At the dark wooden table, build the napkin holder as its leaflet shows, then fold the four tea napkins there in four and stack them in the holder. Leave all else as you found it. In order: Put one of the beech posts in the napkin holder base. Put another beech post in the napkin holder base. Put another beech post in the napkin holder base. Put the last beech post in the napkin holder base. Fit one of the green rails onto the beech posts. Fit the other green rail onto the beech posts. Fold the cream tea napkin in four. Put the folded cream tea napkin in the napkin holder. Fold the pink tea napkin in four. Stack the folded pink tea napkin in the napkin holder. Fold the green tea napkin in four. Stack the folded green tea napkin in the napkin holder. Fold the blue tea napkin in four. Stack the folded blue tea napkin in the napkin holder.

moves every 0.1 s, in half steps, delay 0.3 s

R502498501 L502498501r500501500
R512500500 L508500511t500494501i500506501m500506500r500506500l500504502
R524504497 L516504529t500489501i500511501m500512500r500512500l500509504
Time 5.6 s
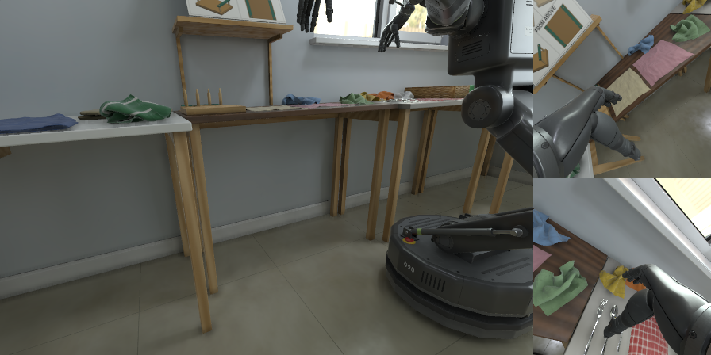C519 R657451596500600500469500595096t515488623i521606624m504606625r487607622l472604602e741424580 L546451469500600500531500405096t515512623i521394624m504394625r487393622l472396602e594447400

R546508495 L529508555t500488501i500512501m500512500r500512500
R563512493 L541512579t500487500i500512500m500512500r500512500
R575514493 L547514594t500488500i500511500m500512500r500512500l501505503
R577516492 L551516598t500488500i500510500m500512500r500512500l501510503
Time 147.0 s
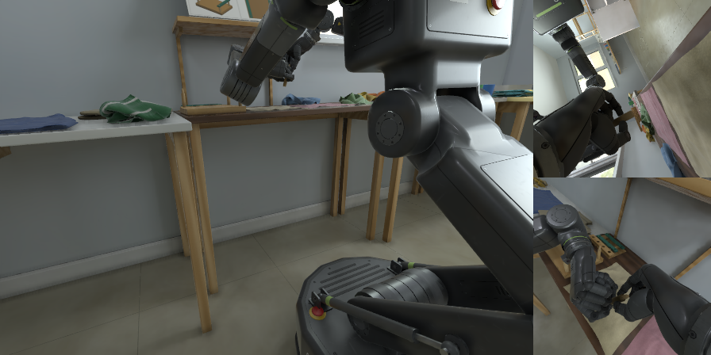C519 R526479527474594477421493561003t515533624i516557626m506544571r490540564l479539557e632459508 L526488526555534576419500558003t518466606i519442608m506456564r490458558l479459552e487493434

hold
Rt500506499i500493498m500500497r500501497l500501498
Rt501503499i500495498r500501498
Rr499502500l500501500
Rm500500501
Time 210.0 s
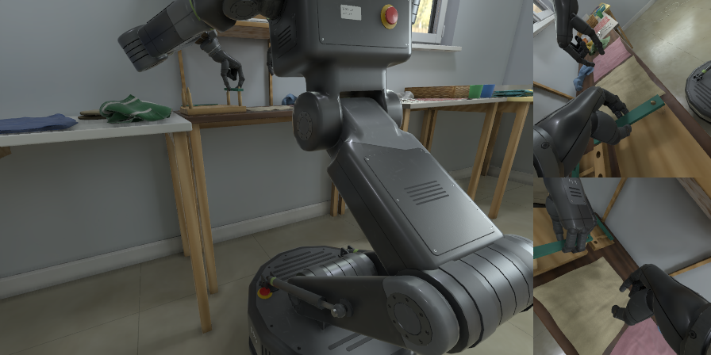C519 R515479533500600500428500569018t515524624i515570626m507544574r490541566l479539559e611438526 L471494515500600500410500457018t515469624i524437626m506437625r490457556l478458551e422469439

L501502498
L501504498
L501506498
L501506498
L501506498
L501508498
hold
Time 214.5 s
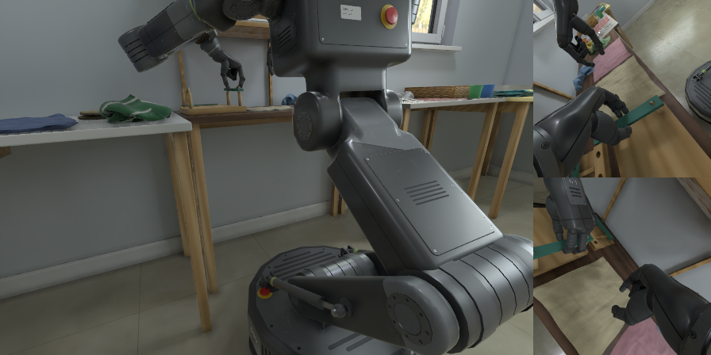C519 R515479533500600500428500569018t515524624i515570626m507544574r490541566l479539559e611438526 L471493515500600500410500457024t515472624i524434626m506434625r490457556l478458551e423469439

L499484506r500500504l500500503
Lr500500502l500500502
Lr500500502
hold
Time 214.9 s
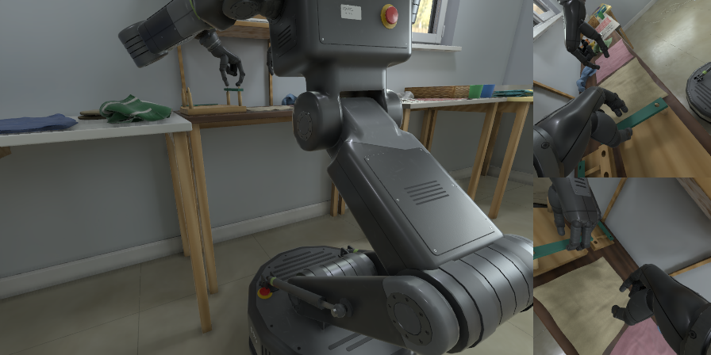C519 R515479533500600500428500569018t515524624i515570626m507544574r490541566l479539559e611438526 L471489516500600500410500457030t515476624i524431625m506431625r490459563l479461557e423466440

Lr500500501l500500501
L500496500t500495500i500504500m500505500
L498496504
L495496509t500495500i500504500m500505500
L494498515t500495500i500504500m500505500
L492498519i500504500m500505500
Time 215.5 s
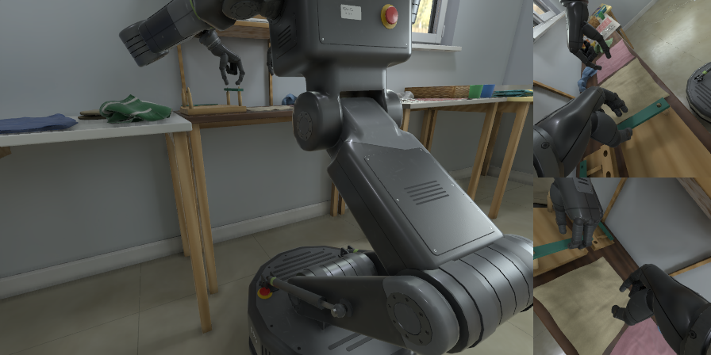C519 R515479533500600500428500569018t515524624i515570626m507544574r490541566l479539559e611438526 L471488516500600500410500457028t515475624i524431625m506432625r490459565l478461559e423466441

L492498519500498500500t500496500i500504500m500505500
L492496519t500496500i500504500m500505500
L493498517t500496500i500504500m500505500
L490500518t500495500i500505500m500505500
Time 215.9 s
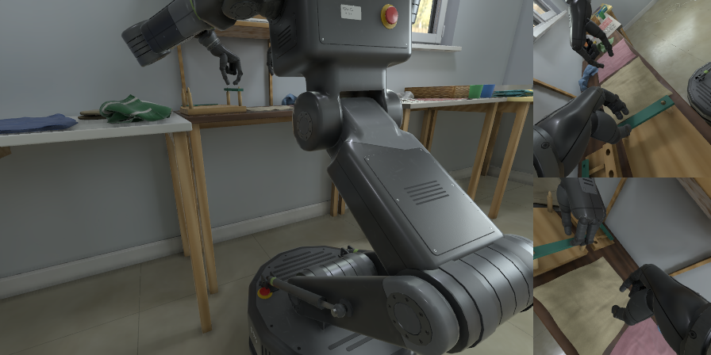C519 R515479533500600500428500569018t515524624i515570626m507544574r490541566l479539559e611438526 L469488519500600500410500457015t515468624i524437625m506439625r490459566l478460559e424465443

L491502516t500495500i500505500m500505500
L493502517t500495500i500505500m500504500
L495502513t500495500i500505500
L496502507t500498499i499501499
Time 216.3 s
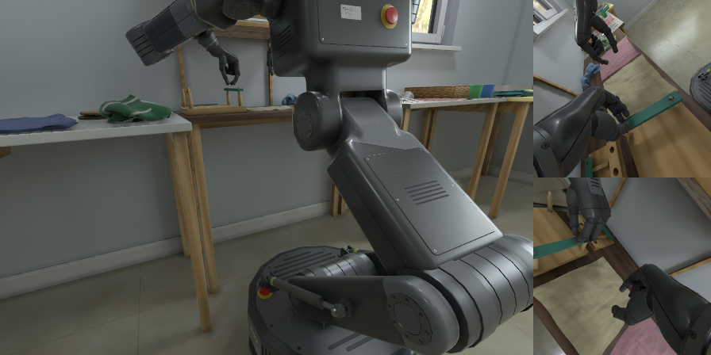C519 R515479533500600500428500569018t515524624i515570626m507544574r490541566l479539559e611438526 L468488523500600500410500456005t515463625i524442625m506445625r490459566l478460559e425465445

Lt500491497i499504499m500505498r500500499l501500499
Lt501485494i498506497m499508496r500500497l501500497
Lt501485494m499508496
Lt500495498i499502499m500503498r500500497l501500497
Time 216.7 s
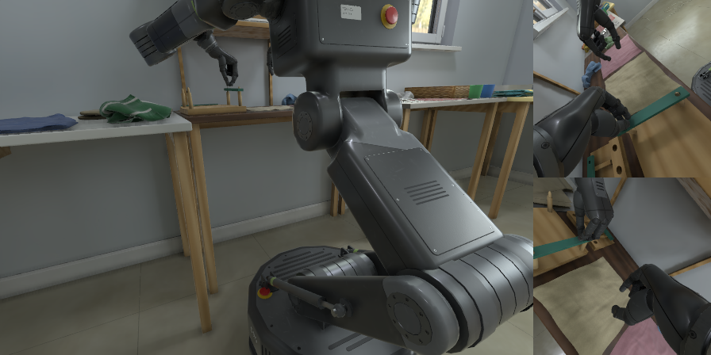C519 R515479533500600500428500569018t515524624i515570626m507544574r490541566l479539559e611438526 L466489526500600500410500456000t515459625i524448625m506448626r490459566l478460559e426465447

Lt500498499i500501500m500502499r500500497l500500498
L501500498i500501500l500500498
L501504498r500499498l500499499
L501506498m500502499
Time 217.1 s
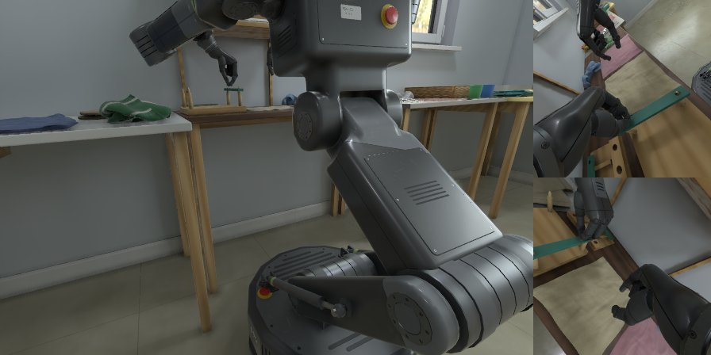C519 R515479533500600500428500569018t515524624i515570626m507544574r490541566l479539559e611438526 L466489526500600500410500456000t515456624i523448625m506450625r490459562l479460556e426465447

L501506498r500499500
L501506498
L501506498t500496499
L501506498t500497499
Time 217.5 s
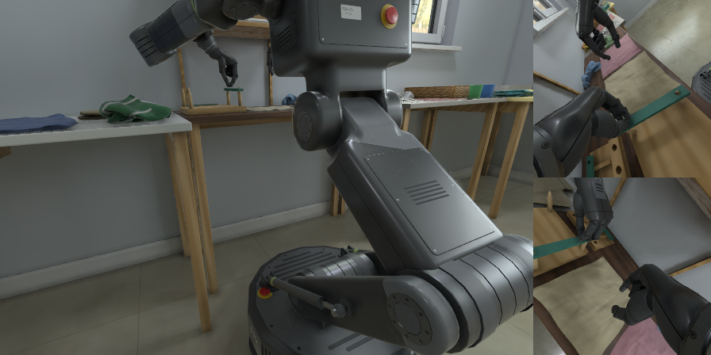C519 R515479533500600500428500569018t515524624i515570626m507544574r490541566l479539559e611438526 L466490526500600500410500456000t515457624i524448625m506450625r490459560l479460554e427465447

L501506498t500493498i499503499m499503499
L501508498t501486495i498506498m499507497
L501508498t502481492i498509496m499509495r499500498l500500499
L501510498l500500498
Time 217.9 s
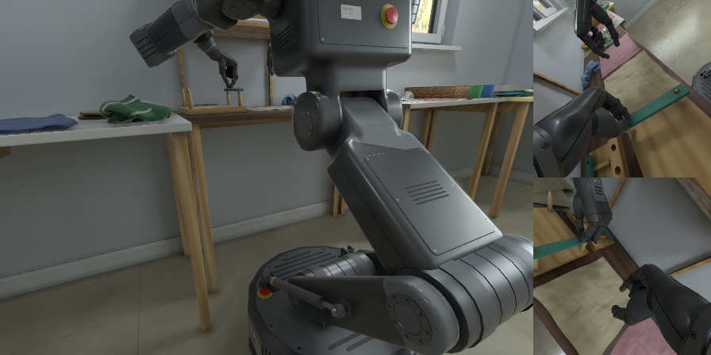C519 R515479533500600500428500569018t515524624i515570626m507544574r490541566l479539559e612438526 L466491526500600500410500456000t515457624i524448625m506450625r490458560l479459554e427466447

L501512498r500499497
L501514498500500500500l500499498
L501516498r500499498
L501520498t501488495i498505498m500506497
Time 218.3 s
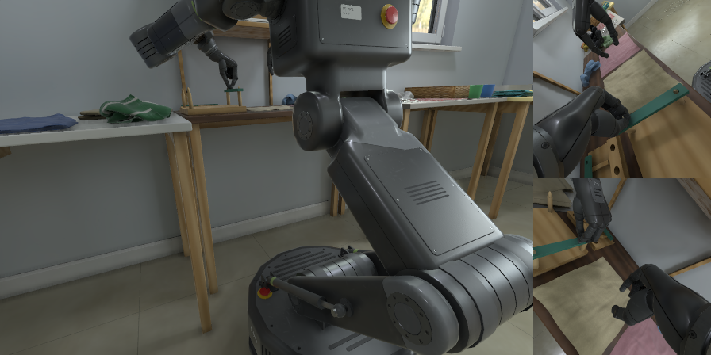C519 R515479533500600500428500569018t515524624i515570626m507544574r490541566l479539559e611438526 L466492526500600500410500456000t515455623i524449625m506451625r490459559l479459553e427466447

L501522498t500494498i499502499m500503498r499500500
L501524498t500496499i499501500m500503499r500501502l501501502
L501528498r500501503l501501503
L499532497r500501503
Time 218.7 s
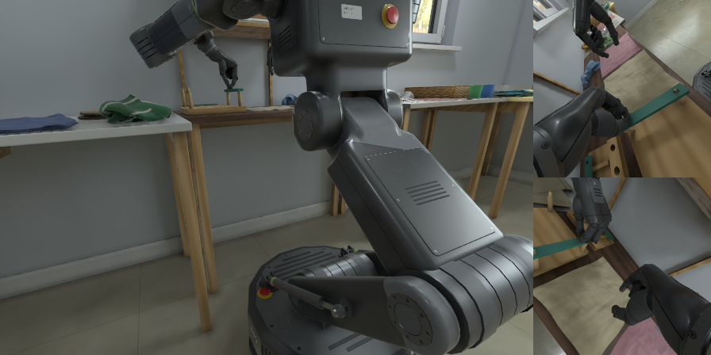C519 R515479533500600500428500569018t515524624i515570626m507544574r490541566l479539559e611438526 L466492526500600501410501456000t515455623i524449625m506451625r490458556l478458551e427466446

L498534499r500500502l500501502
L498538499
L498540499
L498544499
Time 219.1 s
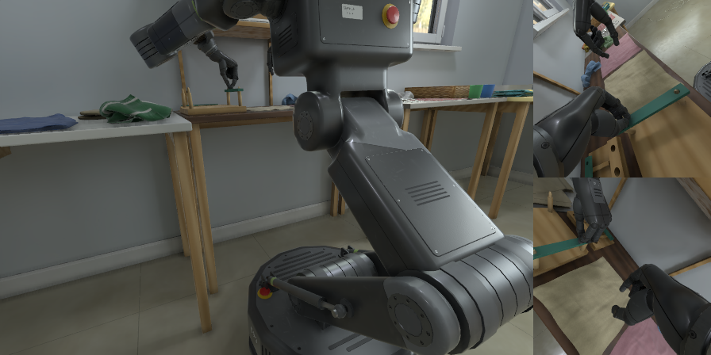C519 R515479533500600500428500569018t515524624i515570626m507544574r490541566l479539559e611438526 L467492526501600502410501456000t516456623i523448625m506450625r490459559l479459554e427467446

L499500502500500500500
R498500504 L497500501497500501500
hold
R501496498 Lt500494498i499504499r500500501
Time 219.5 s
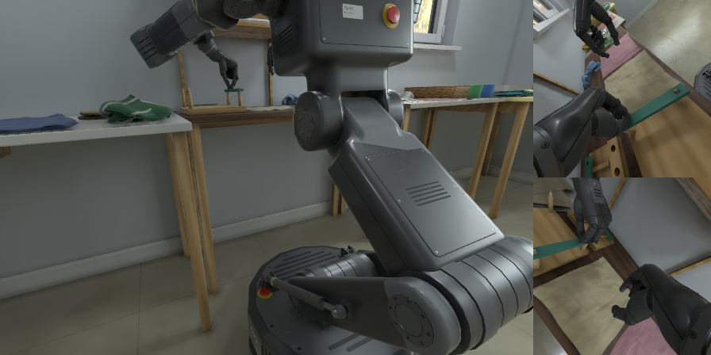C519 R515479533500600500428499569018t515524624i515570626m507544574r490541566l479539559e611438526 L467492526501600502410502456000t516455623i523448625m507450625r490459560l478460555e427467447

Lt500493497i499504498
Lt500492497i499505498m499504498r500500499
L501502494i499504498m499503498r500500499
L501498494t500501499i500497500m500496499r500500501l501500501
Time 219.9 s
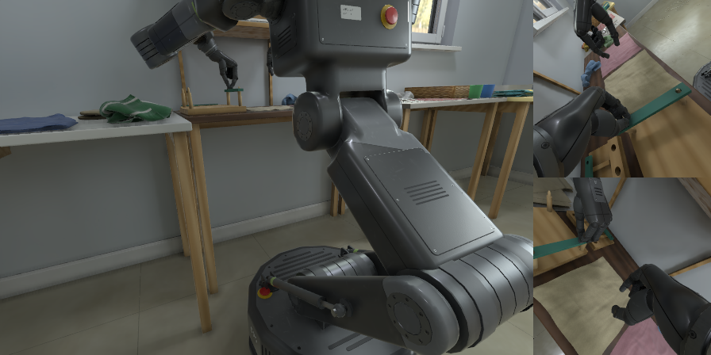C519 R515479533500600500428500569018t515524624i515570626m507544574r490541566l479539559e611439526 L466492526500600501410501456000t516456624i523448626m507450625r490459561l478460555e427467447

L502496492t500515501i501486501m501484501r500500503l500500502
L503492490499500502500t500522501i501485501m500484500r500499504l500500503
L504490489t499519501i500485500m500484500r500500502l500500502
L505490487m500491500r500500502l500500502
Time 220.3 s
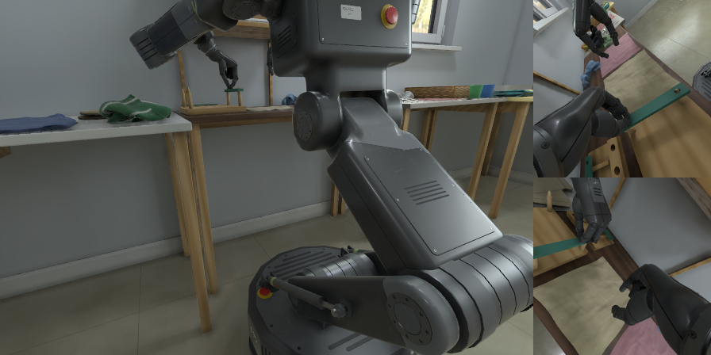C519 R515479533500600500428500569018t515524624i515570626m507544574r490541566l479539559e612438526 L466492526500600501410501456000t516456623i523446625m506448625r490459561l479460556e427467446

L506494485500502500500r500501501
L506498485r500501501l501500501
L507498483r500501501
L507498483
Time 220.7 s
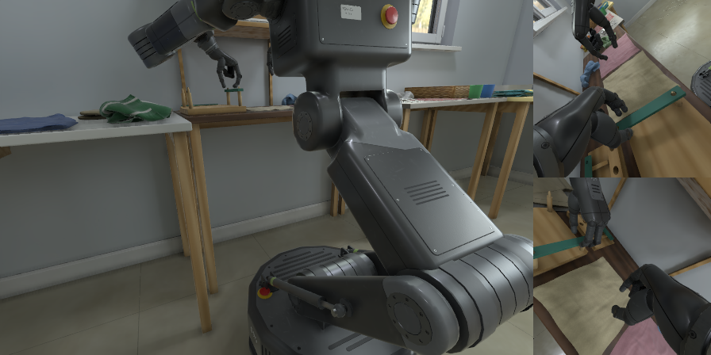C519 R515479533500600500428500569018t515524624i515570626m507544574r490541566l479539559e612438526 L467490524499600500410500456033t515477624i524429625m506429625r490459565l478460559e426466446

L506498485
L506500489
L505498491
hold
